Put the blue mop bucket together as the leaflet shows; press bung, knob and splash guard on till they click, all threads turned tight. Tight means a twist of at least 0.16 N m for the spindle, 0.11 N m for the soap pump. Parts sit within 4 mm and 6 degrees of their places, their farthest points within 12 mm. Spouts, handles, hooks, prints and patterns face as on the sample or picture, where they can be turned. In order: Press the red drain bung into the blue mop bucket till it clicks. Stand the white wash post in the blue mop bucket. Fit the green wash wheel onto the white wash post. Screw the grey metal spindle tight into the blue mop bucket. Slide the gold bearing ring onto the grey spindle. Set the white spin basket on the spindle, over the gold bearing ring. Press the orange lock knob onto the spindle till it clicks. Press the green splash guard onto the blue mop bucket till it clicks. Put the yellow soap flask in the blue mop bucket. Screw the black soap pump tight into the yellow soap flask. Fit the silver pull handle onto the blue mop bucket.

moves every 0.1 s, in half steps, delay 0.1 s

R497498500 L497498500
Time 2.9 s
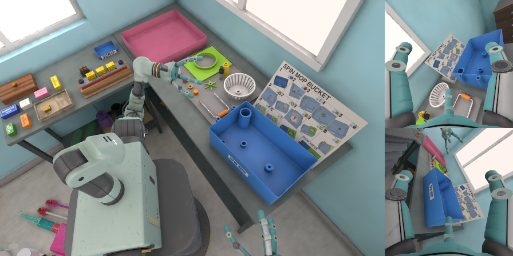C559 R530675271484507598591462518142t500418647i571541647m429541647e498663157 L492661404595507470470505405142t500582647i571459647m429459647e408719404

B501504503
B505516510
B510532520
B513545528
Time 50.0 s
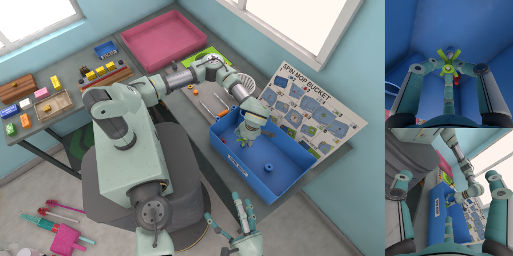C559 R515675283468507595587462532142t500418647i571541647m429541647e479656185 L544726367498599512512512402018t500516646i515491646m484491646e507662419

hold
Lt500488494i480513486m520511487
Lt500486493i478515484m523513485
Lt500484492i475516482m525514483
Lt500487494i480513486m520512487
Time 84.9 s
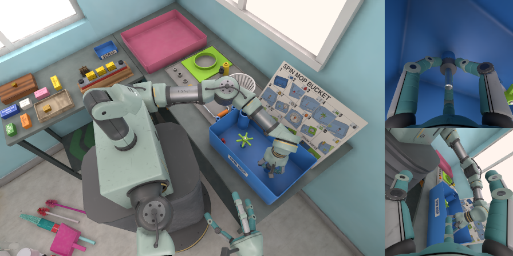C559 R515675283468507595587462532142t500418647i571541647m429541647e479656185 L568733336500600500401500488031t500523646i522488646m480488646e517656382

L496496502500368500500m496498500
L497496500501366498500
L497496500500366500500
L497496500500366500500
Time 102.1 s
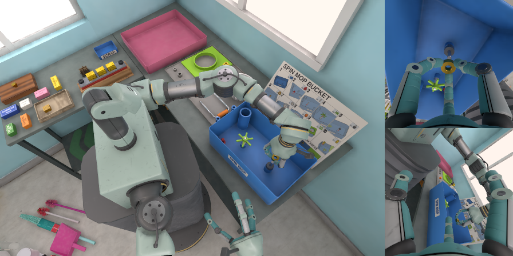C559 R515675283468507595587462532142t500418647i571541647m429541647e479655185 L568711336500600500498500400024t500519646i518489646m482490646e517645384

L496532499
L496526499
L496522499
L494518501
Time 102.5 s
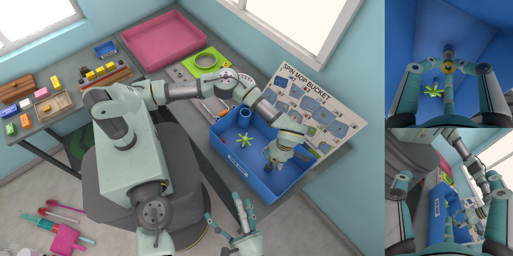C559 R515675283468507595587462532142t500418647i571541647m429541647e479655185 L568717335501600500498500400024t500519646i518489646m482490646e517649385

L496516502
L498512503
hold
L497502500
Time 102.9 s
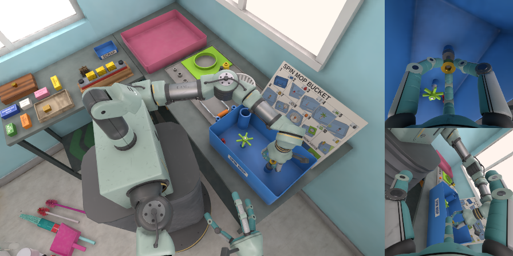C559 R515675283468507595587462532142t500418647i571541647m429541647e479655185 L568720335501600500498500400024t500519646i518489646m482490646e517651385

hold
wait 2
L496510502
L496524502
L496534502
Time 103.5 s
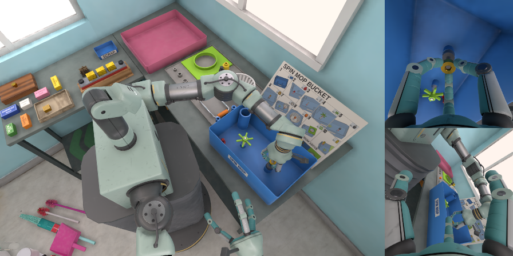C559 R515675283468507595587462532142t500418647i571541647m429541647e479655185 L568721335501600500498500400024t500519646i518489646m482490646e517652385

L497534500
L497528500
L497524500
hold
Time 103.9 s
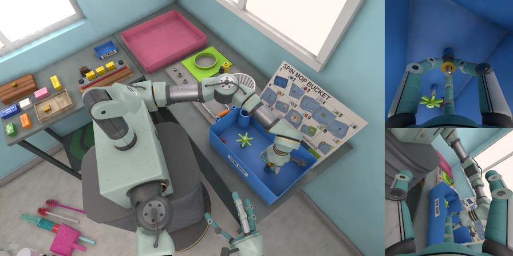C559 R515675283468507595587462532142t500418647i571541647m429541647e479655185 L568727335501600500498500400024t500519646i518489646m482490646e517656384

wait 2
Lt500494498i493505497m508505497
Lt500498499i497502499m503502499
L496496502t500501500i501500500m499500500
L496494502t500502500i502499500m498499500
L496476502t500503500i503498500m497498500
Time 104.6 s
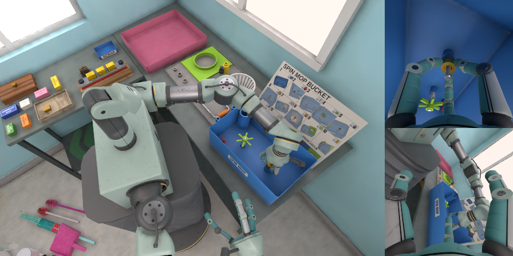C559 R515675283468507595587462532142t500418647i571541647m429541647e479655185 L568729335501600500498500400028t500521647i520489647m481489647e517657384

L496454502t500504500i503498500m497498500
L495422506499500494500t500507500i505497500m496497500
L493402520497500488500i504498500m496498500
L486398549495500476500t500504500e483442589
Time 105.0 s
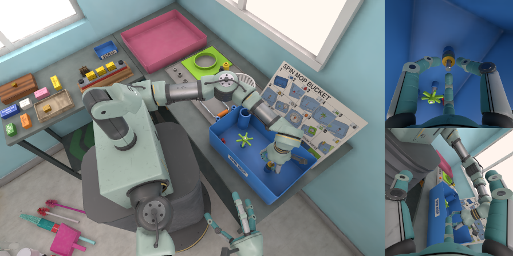C559 R515675283468507595587462532142t500418647i571541647m429541647e479655185 L568718336504600499498500400039t500527647i524486646m476486646e517650387

L481410585493500468500e467456634
L475430610494500461500e455470655
L473446623496500460500
L470458627500500463500
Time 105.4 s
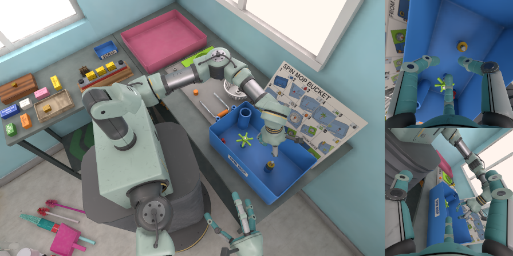C559 R515675283468507595587462532142t500418647i571541647m429541647e479655185 L565705353525597496497497400042t500529647i525485647m475486647e510643412

L469464628505498466500
L471470629507498470500
L472470631509498474500
L472472631511498481500
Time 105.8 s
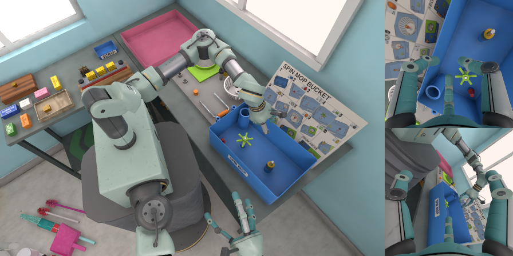C559 R515675283468507595587462532142t500418647i571541647m429541647e479655185 L561699375543590499498500400042t500529647i525485647m475486647e496640434

L472472631513496485500
L475470630514496491500
L475472630515496496500
L475470630514496501500
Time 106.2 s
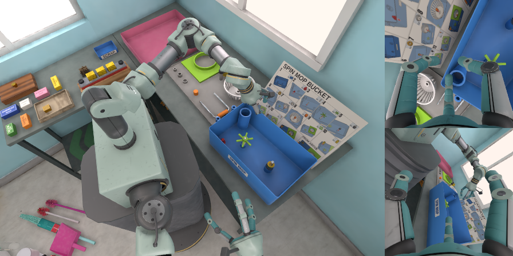C559 R515675283468507595587462532142t500418647i571541647m429541647e479655185 L558695395549587506500507400042t500529647i525485647m475486647e486638444

L475470630514496508500
L477470631511496513500
L477470631509496519500
L477480631505498524500
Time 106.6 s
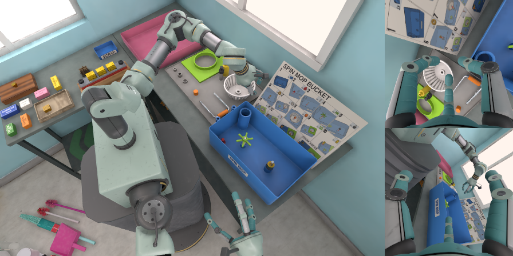C559 R515675283468507595587462532142t500418647i571541647m429541647e479655185 L553690421544589514501515401042t500529647i525485647m475486647e471634454

L478490632502498528500
L479518628498498530500
L482546618492498531500
L484580594488500533500
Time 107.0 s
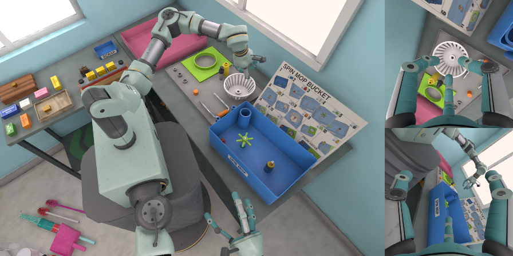C559 R515675283468507595587462532142t500418647i571541647m429541647e479655185 L550692443527595514500514401042t500529647i525485647m475486647e466634457

L489602573484500535500
L493612547483500534500
L497612528482500532500
L498594513486500522500
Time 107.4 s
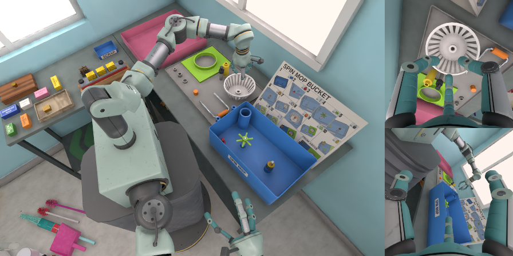C559 R515675283468507595587462532142t500418647i571541647m429541647e479655185 L548711453507600504498504400042t500529647i525485647m475486647e474643454

L496570505492500514500
L497540500
L496516499499500502500
hold
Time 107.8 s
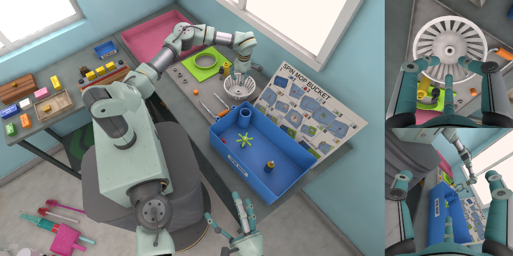C559 R515675283468507595587462532142t500418647i571541647m429541647e479655185 L548720453500600500498500400042t500529647i525485647m475486647e478648453

L497496500500500500500
hold
L500500500t500499500i499501500m501501500
L498514499m501500500
L498530499
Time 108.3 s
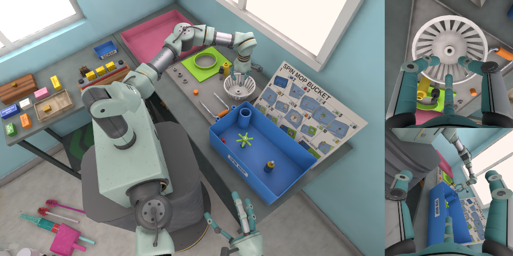C559 R515675283468507595587462532142t500418647i571541647m429541647e479655185 L548721453500600500498500400041t500528647i525486647m475486647e478648452

L497546498
L497556498
L497560498i501500500
L498558499
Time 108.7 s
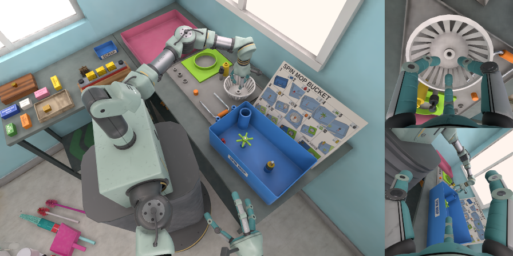C559 R515675283468507595587462532142t500418647i571541647m429541647e479655185 L548727453500600500498500400040t500528647i524486646m476486647e479652452

L498550499
L497544500
L497536500
L497528500
